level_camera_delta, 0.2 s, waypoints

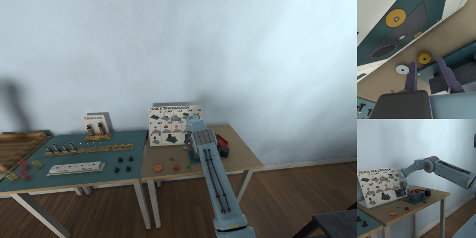R 99 650 741, 0 100 0, 95 0 -31, 37. Camera 1487, 0 51 86, 100 0 0

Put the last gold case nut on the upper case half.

R500513500
